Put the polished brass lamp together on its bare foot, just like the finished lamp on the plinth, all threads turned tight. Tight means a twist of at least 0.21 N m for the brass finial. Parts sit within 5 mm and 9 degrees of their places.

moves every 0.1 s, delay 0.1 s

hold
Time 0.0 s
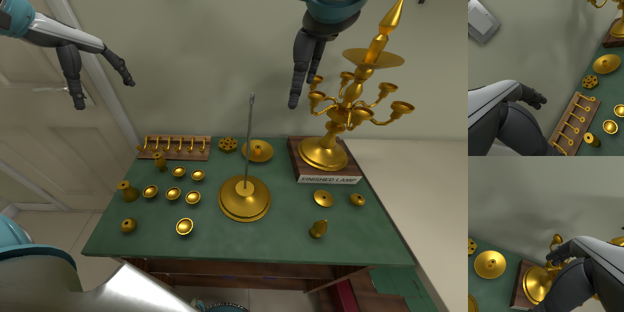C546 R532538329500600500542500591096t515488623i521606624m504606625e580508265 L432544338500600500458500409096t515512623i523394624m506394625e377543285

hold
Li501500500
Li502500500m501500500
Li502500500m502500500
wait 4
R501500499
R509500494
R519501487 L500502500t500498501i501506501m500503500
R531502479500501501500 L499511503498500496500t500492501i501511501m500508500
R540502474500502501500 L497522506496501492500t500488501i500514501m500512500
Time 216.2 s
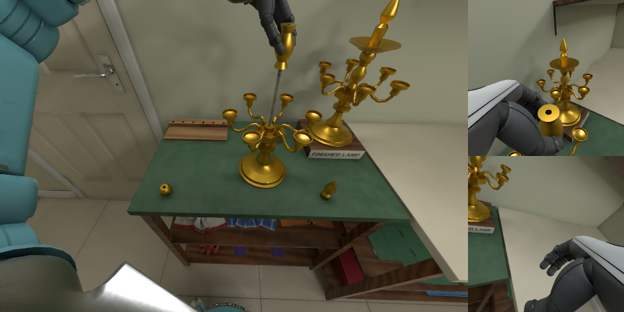C546 R614550275491599510576500565053t515513624i524580625m506580625e629530192 L526526350549583472449501414029t515476624i524432625m506431625e425511318

L499514500
L499521500e494507501
L499532500e492509501
L500545500e492515503
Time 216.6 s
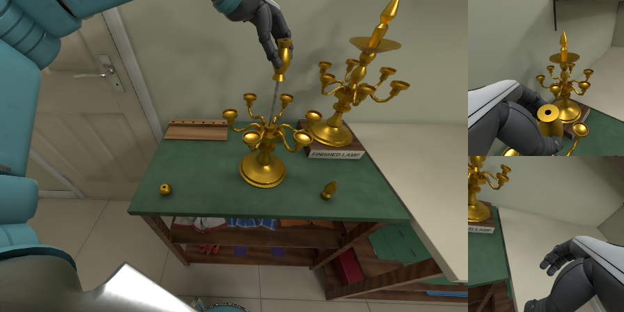C546 R614550275491599510576500565053t515513624i524580625m506580625e629530192 L526534351549583472449502414029t515476624i524432625m506431625e423513319

L500553500e492519504
L500555500e495520505
L499546500e496517504
L499534499
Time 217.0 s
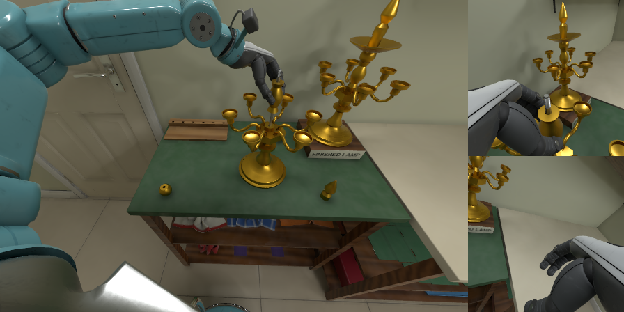C546 R614550274491599510576500565053t515513624i524580625m506580625e629530192 L526555350549583472449501414029t515476624i524432625m506431625e420520320

L500523500
L500515500
L500508500
hold
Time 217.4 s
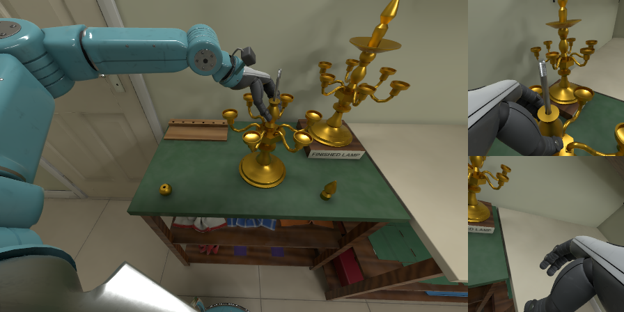C546 R614550275491599510576500565053t515513624i524580625m506580625e629530192 L526565350549583472449501414029t515476624i524432625m506431625e420525321

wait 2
L500501500t501487497i499507498m500506498
Lt499500500i500501500m500501500
Lt500501500i500499500m500499500
Lt500501500i500498500m500498500
Lt500501500i500498500m500498500
Lt500502500i500497500m500497500
Lt500509500i500492500m500492500
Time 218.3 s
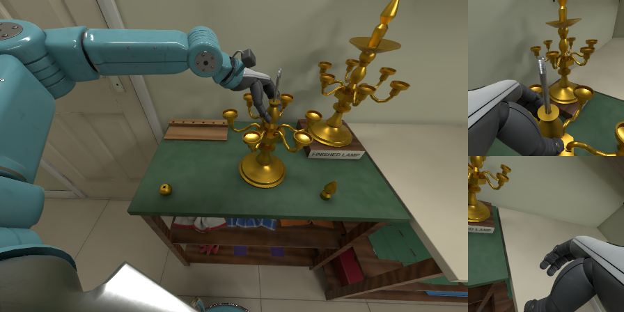C546 R614550275491599510576500565053t515513624i524580625m506580625e629530192 L526565351549583472449502414035t515478625i524429626m506428625e420525322

Lt500508500i500492500
Lt500505500
hold
Lm501500500
hold
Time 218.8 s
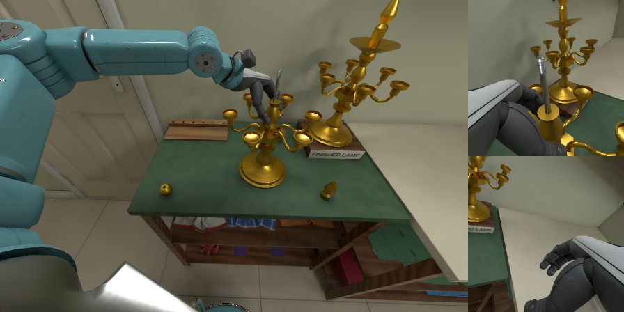C546 R614550275491599510576500565053t515513624i524580625m506580625e629530192 L526565351549583472449501414050t515486625i524421626m506421625e420525322

L496494502
L491484505
L486476508
L484472509
L481476508500503501500t501503500i500497500m500497500
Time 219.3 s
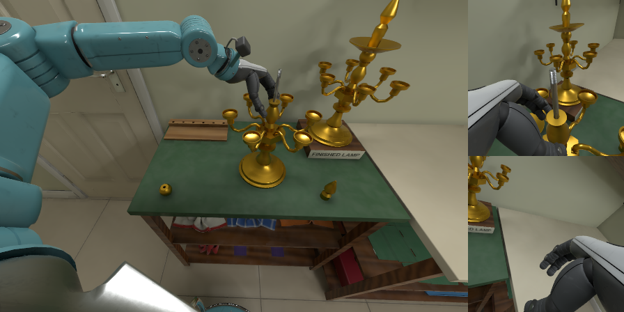C546 R614550275491599510576500565053t515513624i524580625m506580625e629530192 L523560352549583472449502414050t515486625i524421626m507421625e418524321

L478483507501507501500
L470491506501512501500e485506495
L458495507501517501500t500501500e481509493
L450499507501520501500
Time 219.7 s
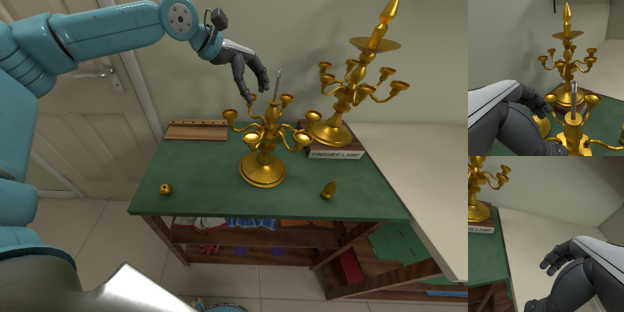C546 R614550275491599510576500565053t515513624i524580625m506580625e629530192 L513553355545584469441502419055t515488625i524418626m507418625e412525318

L446504505501520502500
L447511503501520502500
L449517500501520502500
L452525496501521502500
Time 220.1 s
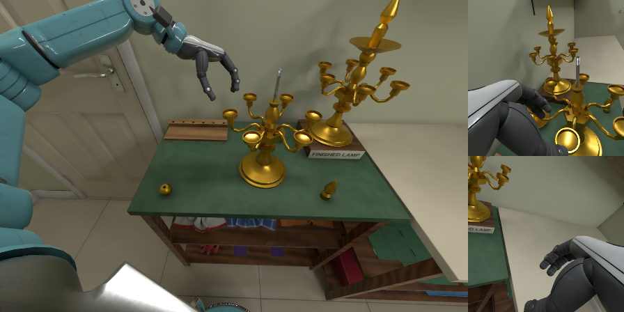C546 R614550275491599510576500565053t515513624i524580625m506580625e629530192 L491554357534585459421502438056t515489625i524418626m507418625e404531315

L456531492501521502500
L461536488502520501500
L464540485502520501500e489510492
L467542481501520502500
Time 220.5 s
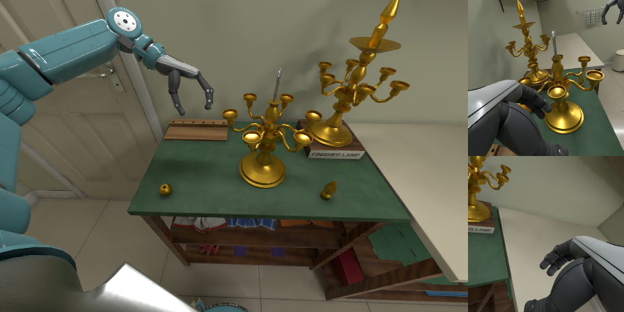C546 R614550275491599510576500565053t515513624i524580625m506580625e629530192 L472566354520586454407502464056t515489625i524418626m507418625e399537312

L470543479501520502500
L473544477502521501500
L474545476502521501500
L477545475502520501500
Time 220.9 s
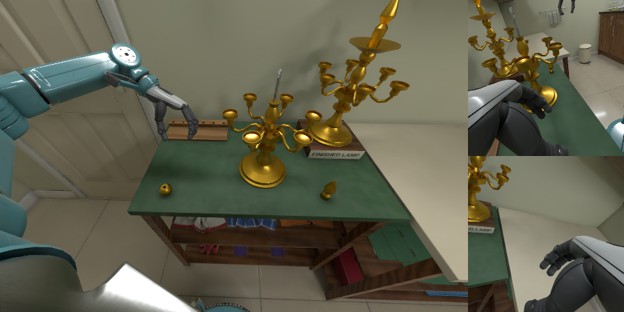C546 R614550275491599510576500565053t515513624i524580625m506580625e629530192 L459584345505588452400501492056t515489625i524418626m507418625e395541309

L480545474502519500500
L484540477501517500500
L490532482501514500500
L495520489501509500500
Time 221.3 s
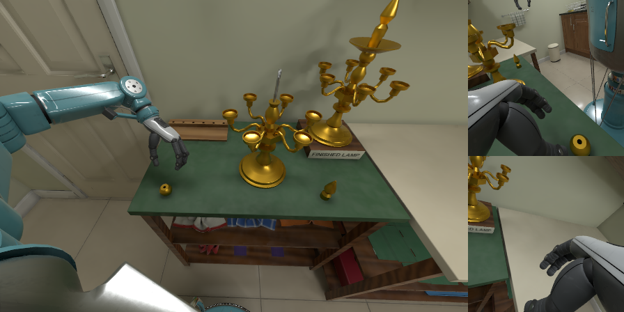C546 R614550275491599510576500565053t515513624i524580625m506580625e629530192 L450602335492589455402501519056t515489625i524418626m507418625e393546307

L498509495
hold
L500500500
hold
L500501499
L499509495e500498501
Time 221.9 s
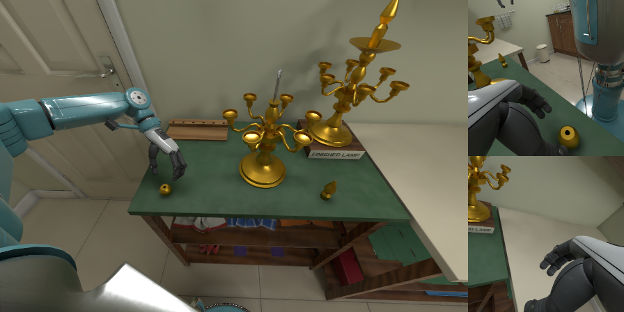C546 R614550275491599510576500565053t515513624i524580625m506580625e629530192 L448607332488589456404500527056t515489625i524418626m507418625e393547306

L497518491
L497520490500501501500
L497519491t500497500i500503500m500503500
L498516492500500500500t500495500i500502500m500502500
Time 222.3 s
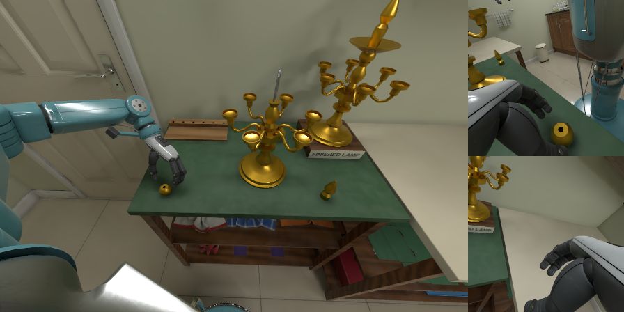C546 R614550275491599510576500565053t515513624i524580625m506580625e629530192 L448613329488589456404500527056t515489625i524418626m507418625e393547306

L498514493t500498500i500502500
L498508496t500495500i500503500m500503500
L499503499t500501500i500501500m500501500
Lt500501500
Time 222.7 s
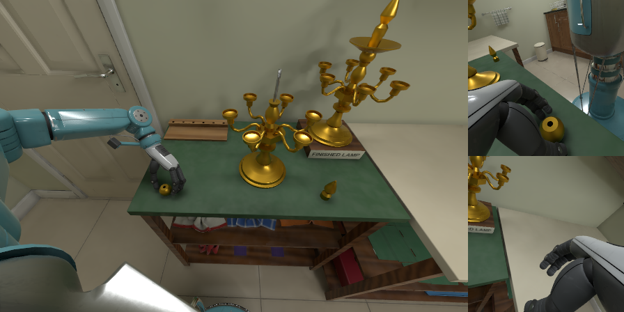C546 R614550275491599510576500565053t515513624i524580625m506580625e629530192 L447618326488589456404500527049t515485625i524421626m507420625e392549305

Lt500498500i500503500m500503500
Lt500495500i500505500m500505500
Li500505500
Lt500495500i500506500m500505500
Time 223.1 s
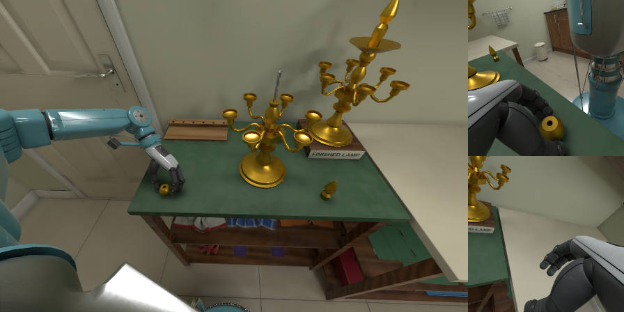C546 R614550275491599510576500565053t515513624i524580625m506580625e629530192 L447618326488589456404500527042t516482625i524425626m507425625e392549305

Lt500496500i500506500m500505500
Lt500495500i500506500m500505500
Lt499500500i500506500m500505500
Lt500495499i500503499m500502499
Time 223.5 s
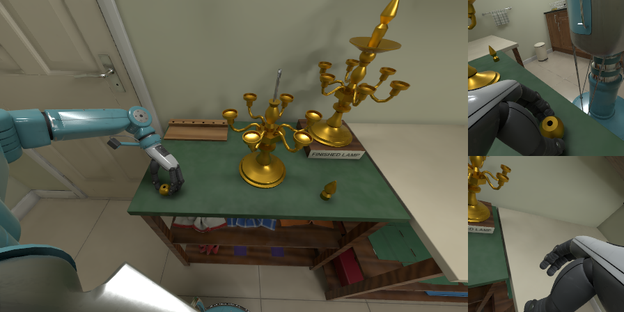C546 R614550275491599510576500565053t515513624i524580625m506580625e629530192 L447618326488589456404500527034t516479625i524430626m507429626e392549305

Lt501487497i499505498m500504498
Lt502479494i499508497m499507497
Lt502479495
Lt501480495i499510498m499509497
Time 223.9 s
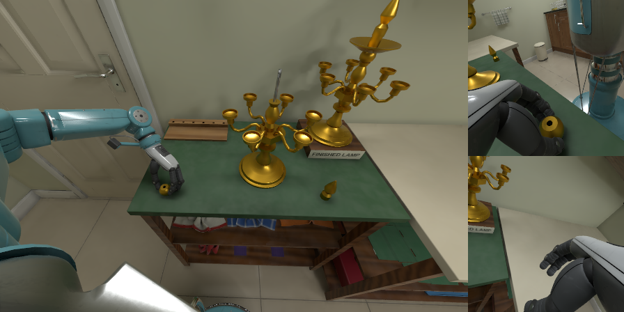C546 R614550275491599510576500565053t515513624i524580625m506580625e629530192 L447618326488589456404500527031t516477624i524431625m506430625e392549305

Li498511498
Lt501484496i499509498m500508498
hold
Li499509498
L500494500t501483496
L500484500
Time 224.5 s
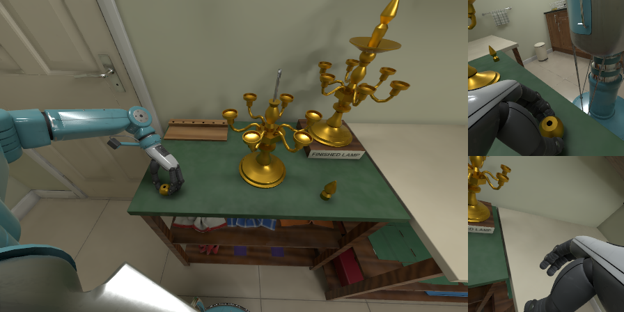C546 R614550275491599510576500565053t515513624i524580625m506580625e629530192 L447618326488589456404500527031t515477624i524431625m506430625e392549305

L503474502500498500500
L509467506500495500500
L515462510500492500500t502480495i498510497m500510496
L521457513499490500500
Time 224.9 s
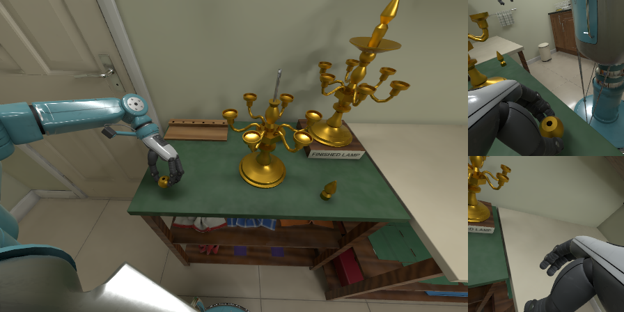C546 R614550275491599510576500565053t515513624i524580625m506580625e629530192 L449607328490589456403500522031t515477624i524431625m506430625e390546304

L525454515499489500500
L527453516500489500500m500509497
L528454516500489500500e509488509
L528454515500489500500e511486511
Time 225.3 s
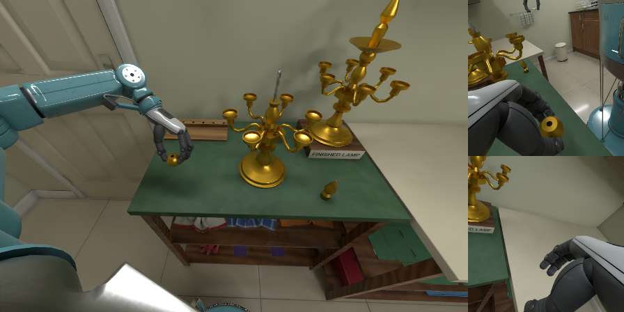C546 R614550275491599510576500565053t515513624i524580625m506580625e629530192 L460589334496589455400500507031t515477624i523432625m506431625e392543306

Re499498500 L529454515500488499500
L530455515500488499500
L531455514500487500500
L532457513500487500500
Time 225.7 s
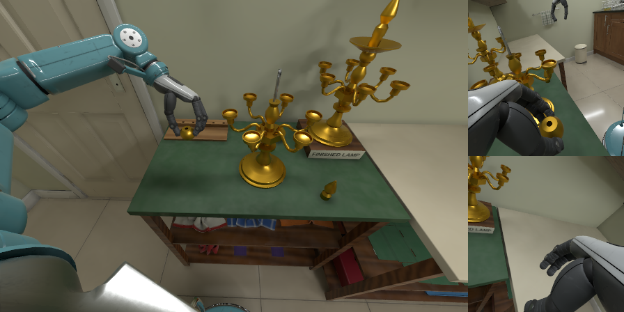C546 R614550275491599510576500565053t515513624i524580625m506580625e629529191 L472570340504589454400500490031t515477624i523432625m506431625e397537310

L534458513500486500500
L536460512500485500500
L538462512501484500500
L540464512501483499500
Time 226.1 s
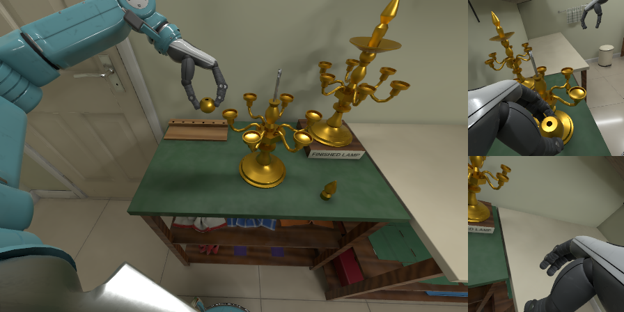C546 R614550275491599510576500565053t515513624i524580625m506580625e629529191 L487553345513589456405499470031t515477624i523432625m506431625e405531315

L542465513500483499500
L543467514500482500500e529476508
L543468515500482500500e531474506
L541469516501482500500e532474504
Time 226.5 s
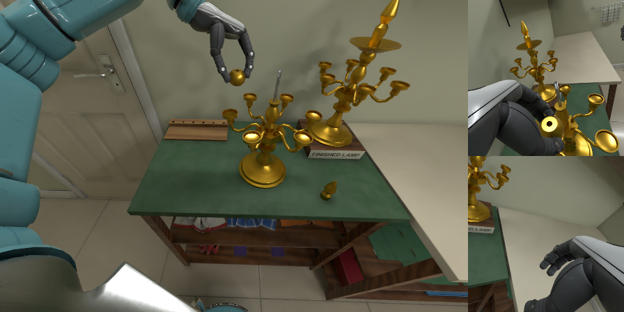C546 R614550275491599510576500565053t515513624i524580625m506580625e629529191 L505539351523589461415499447031t515477624i523432625m506431625e416523319

L536473516501484500500e530479502
L527478512501488499500e525482501
L517487508500492499500
hold
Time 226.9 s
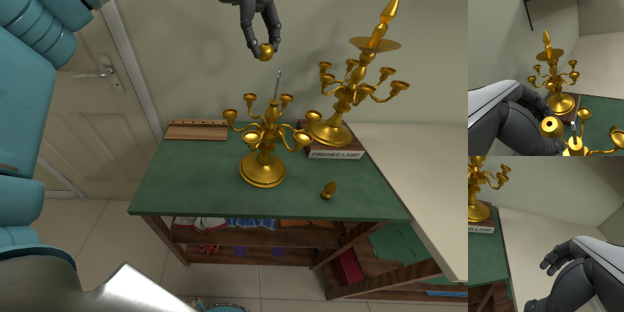C546 R614550275491599510576500565053t515513624i524580625m506580625e629529191 L519528357531589467427500432031t515477624i523432625m506431625e428514321

L501499501
Lt503480495
hold
L501499499
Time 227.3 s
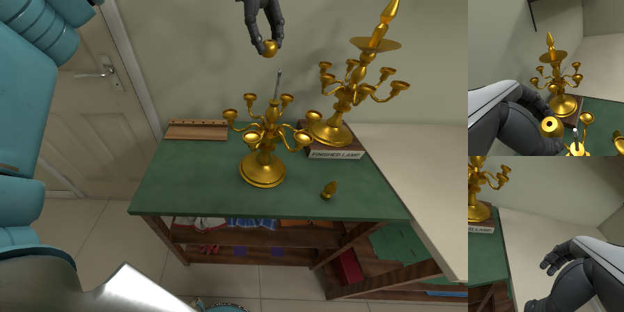C546 R614550274491599510576500565053t515513624i524580625m506580625e629529191 L520528358532589467428500430031t515477624i523432625m506431625e430512321

L507500493500500501500
L513501486
L516503482499500501500
L514504484499500501500
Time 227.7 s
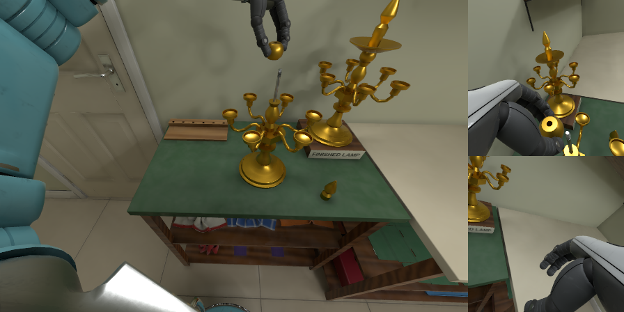C546 R614550274491599510576500565053t515513624i524580625m506580625e629529191 L523528354531589467428499430031t515477624i523431625m506431625e431512321

L509507490499500501500
L503509496
L500510500
L500510500
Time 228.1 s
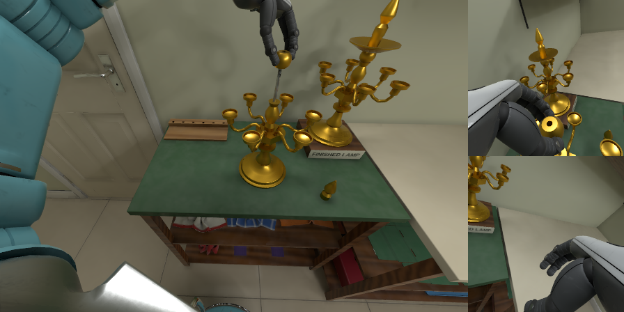C546 R614550274491599510576500565053t515513624i524580625m506580625e629529191 L526531350530589466428497430031t515477624i523431625m506431625e432512321

L500512500
L500516500
L500526500e494508502
L499535500e492510502
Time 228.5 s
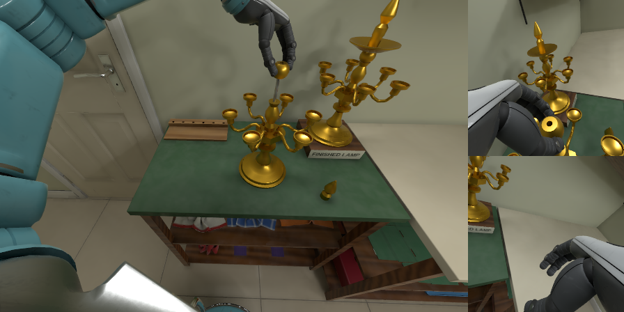C546 R614550275491599510576500565053t515513624i524580625m506580625e629529191 L526537351530589466428498430031t515477624i523432625m506431625e431515322

L499532500
L500523500
L500515500
L500510500
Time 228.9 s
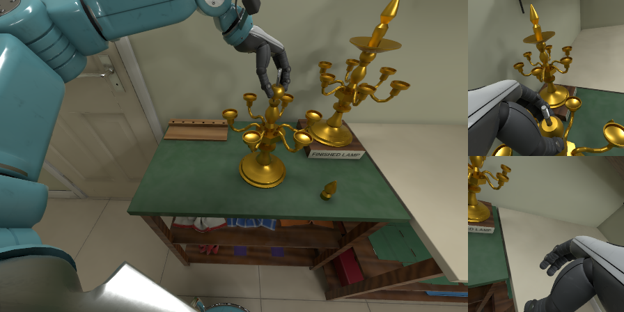C546 R614550274491599510576500565053t515513624i524580625m506580625e629529191 L526550351530589466428497430031t515477624i523432625m506431625e428519322

L500505500
hold
hold
L500501500t501490498i499505499m500505499
Lt500501500i500501500m500501500
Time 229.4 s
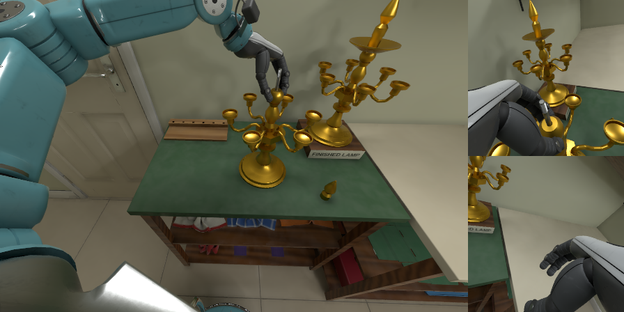C546 R614550275491599510576500565053t515513624i524580625m506580625e629529191 L526551351530589466428498430031t515477624i523432625m506431625e428520323

Li500499500m500499500
Lt500501500i500498500m500498500
Lt500501500i500497500m500497500
Lt500502500i500497500m500497500
Lt500508500i500491500m500492500
Lt500507500
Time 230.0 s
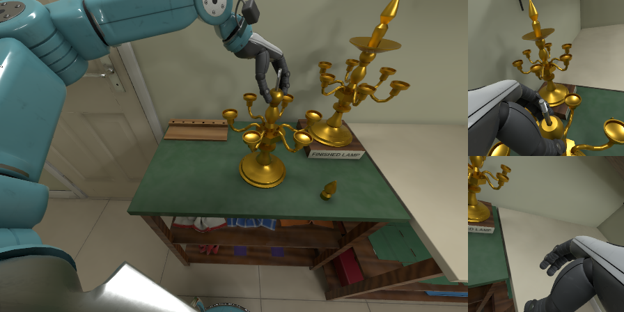C546 R614550275491599510576500565053t515513624i524580625m506580625e629529191 L526552351530589466428497430039t515481624i524427625m506427625e428520323

Lt500505500
Lm500498500
Lm500499500
hold
L498495502
L495486505
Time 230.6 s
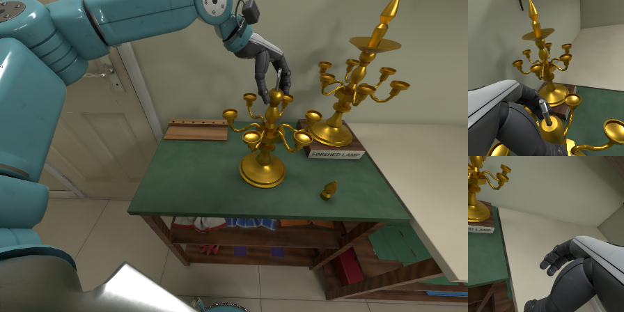C546 R614550275491599510576500565053t515513624i524580625m506580625e629529191 L526552351530589466428497430052t515487624i524420625m506420625e428520323

L492476509
L490470511
L488473513t500499500
L486482515499499499500t500493500i500503500m500503500
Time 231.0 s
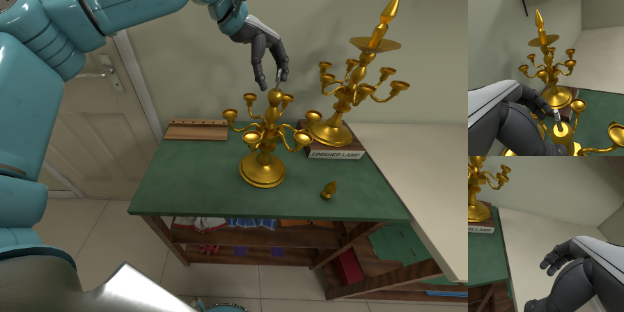C546 R614550275491599510576500565053t515513624i524580625m506580625e629529191 L523543354530589466428498430052t515487624i524420625m506420625e428518322

L480495519498498498500t500497500i500502500m500502500
L474508524498497498500t500496500i500502500m500502500e486508498
L473515525499497498500t501489498i500506499m500506499
L478515520499497498500t500498500i500501500m500501500
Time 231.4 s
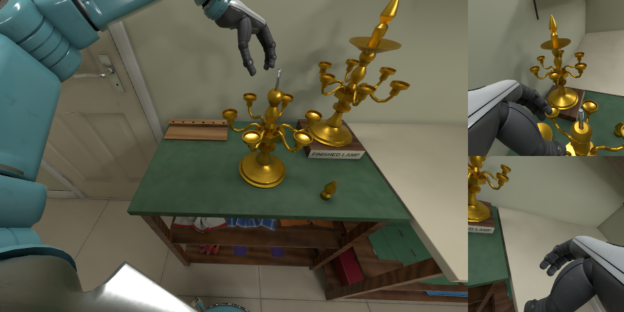C546 R614550274491599510576500565053t515513624i524580625m506580625e629529191 L515540361533588465430498429046t515483625i524422625m506422625e425519322

L487511513t500502500
L494505506i500498501m500498501
hold
hold
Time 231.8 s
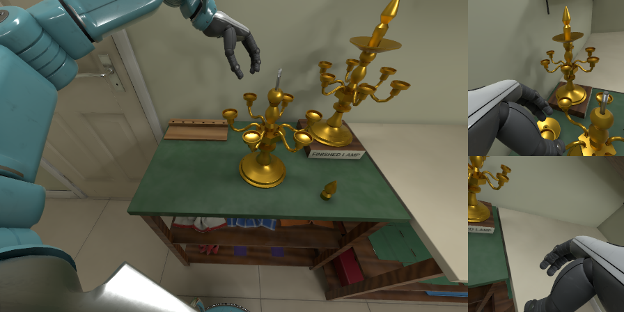C546 R614550274491599510576500565053t515513624i524580625m506580625e629529191 L509544367535587465432498427043t515481624i524423625m506423625e422522322

hold
B503497500
B512490500
B523480499
R503502502500500500500 B533471499
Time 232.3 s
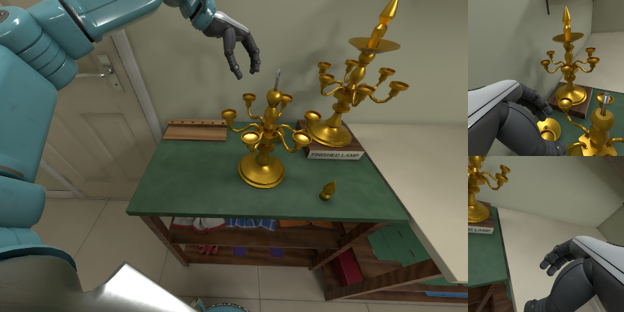C546 R614550274492599510576500565053t515513624i524580625m506580625e630529192 L509544367536587465432499427044t515483624i524423626m506423626e423522322

R503502501 B539465499
B541463499
B538466499
B531472499
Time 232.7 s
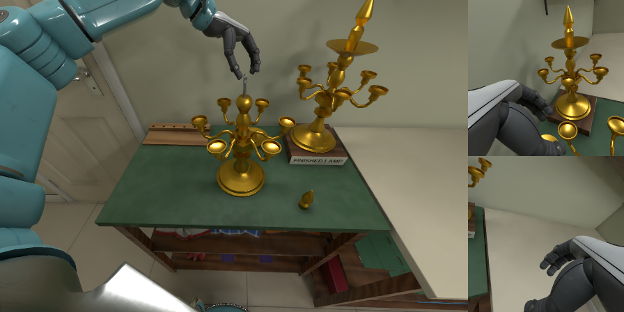C546 R614550274492599510576500565053t515513624i524580625m506580625e629529191 L509544367535587465432498427044t515483624i524423626m506423626e422522322

B522481499
B510491499
hold
hold
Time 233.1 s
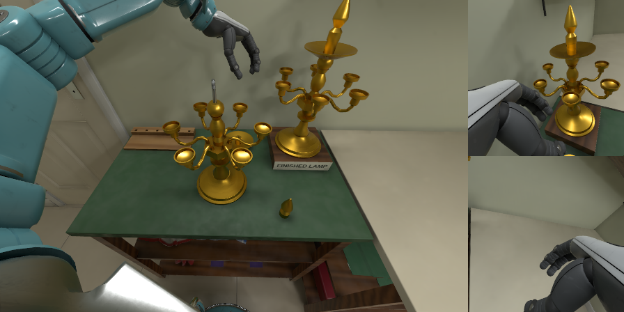C546 R614550274491599510576500565053t515513624i524580625m506580625e628529191 L509544367535587465432498427044t515483624i524423626m506423626e422522321

hold
hold
hold
hold
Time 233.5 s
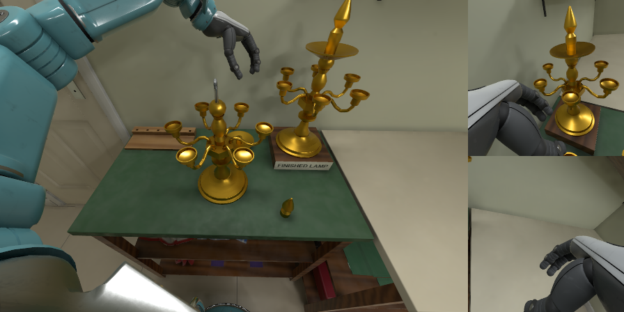C546 R614550274492599510576500565053t515513624i524580625m506580625e629529191 L509544367535587465432498427044t515483624i524423626m506423626e422522322

L496509505
L492521512499500499500
L486534518498499498500
L483542521498499497500
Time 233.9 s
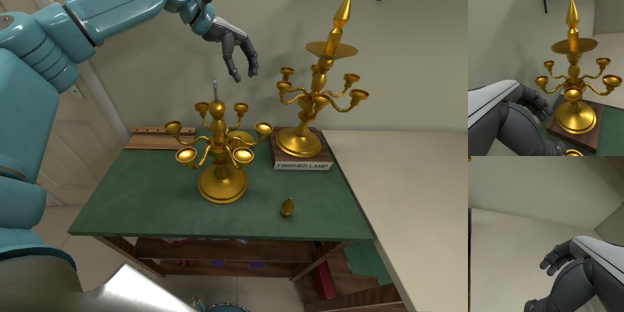C546 R614550274492599510576500565053t515513624i524580625m506580625e629529191 L508548370536586465432498427044t515483624i524423626m506423626e422525322

L482548522498498496500
L483550521497497496500e495525501
L485551520497495496500e498523502
L487551519497495496500
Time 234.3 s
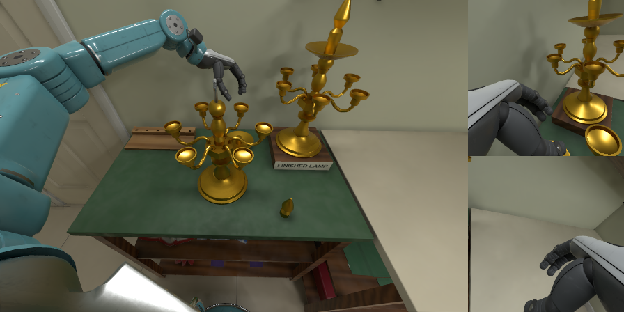C546 R614550274492599510576500565053t515513624i524580625m506580625e629529191 L501567378541583462434499425044t515483624i524423626m506423626e420535323

L489552519498494496500
L491553518498493496500
L494553516497492496500
L497551513497492495500
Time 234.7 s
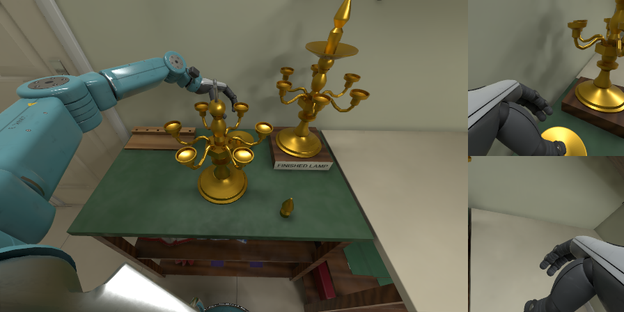C546 R614550274492599510576500565053t515513624i524580625m506580625e629529191 L496588386549579463440500420044t515483624i524423626m506423626e421546324

L502542507498493496500
L505530502499494497500e504514498
L505515500
hold
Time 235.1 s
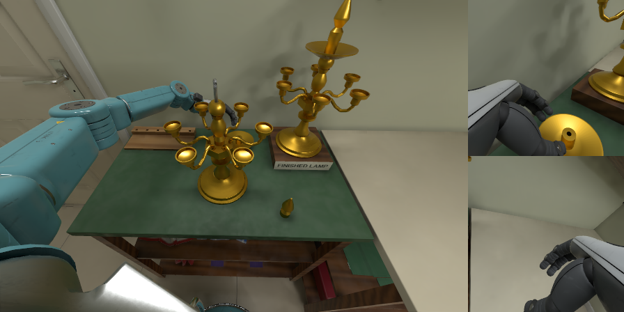C546 R614550274492599510576500565053t515513624i524580625m506580625e629529191 L497605389557575465448500414044t515483624i524423626m506423626e425556323

L500501500500499500500
hold
hold
L506508496
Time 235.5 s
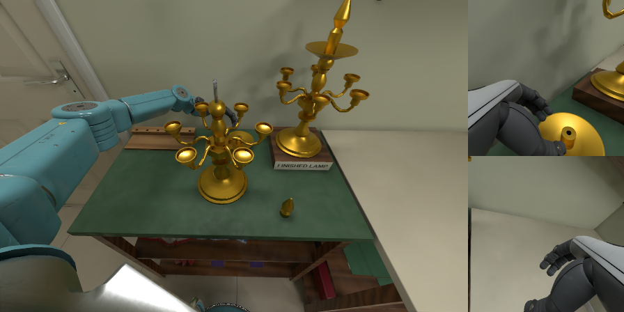C546 R614550274492599510576500565053t515513624i524580625m506580625e629529191 L497607390558574466450500414044t515483624i524423626m506423626e425557323

L513516493
L515518492
L513515493t500497500i500503500m500503500
L511513494t500495499i500504499m500503499
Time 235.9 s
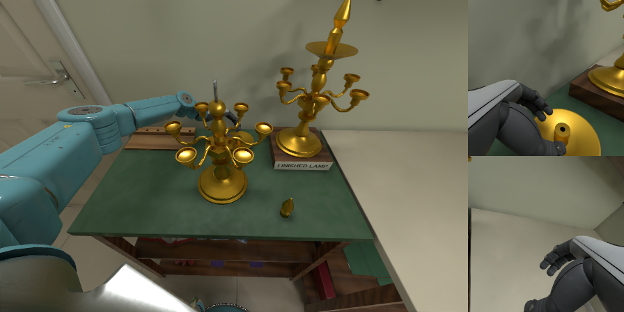C546 R614550274492599510576500565053t515513624i524580625m506580625e629529191 L501612387558574466450500414044t515483624i524423626m506423626e426560323

L509512495t500498500i500503500m500503500
L505507497t500495499i500503499m500503499
L502502499t500490499i500505499m500505499
Lt500501500i500499500m500499500
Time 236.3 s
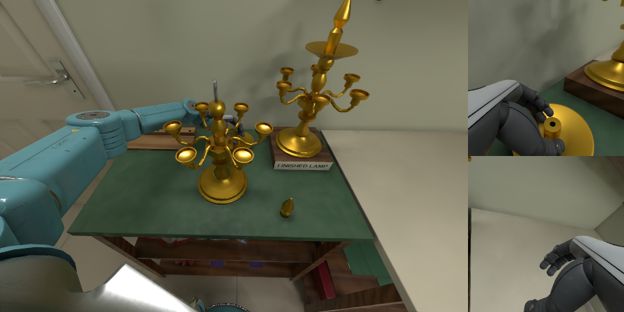C546 R614550274492599510576500565053t515513624i524580625m506580625e629529191 L505617385558574466450500414037t515479624i524427625m506427625e428562323

Lt500502501i500501501m500501501
Lt500499501i500503501m500504501
Lt500497501m500505500
Lt500496500i500506500m500506500
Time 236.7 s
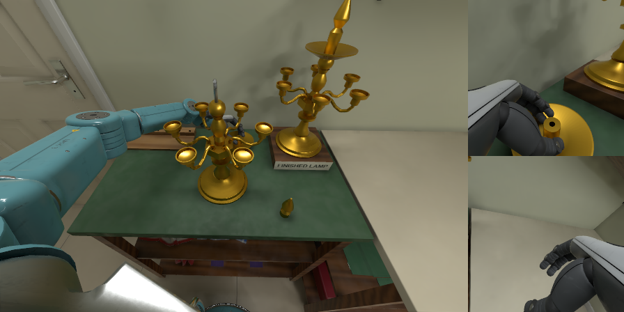C546 R614550274492599510576500565053t515513624i524580625m506580625e629529191 L505617385558574466450500414032t515477624i524430626m506429626e428562323

Lt500495500i500506500m500505500
Li500506500m500505500
Lt500496500i500506500m500506500
Lt500494498i499505498m500503498
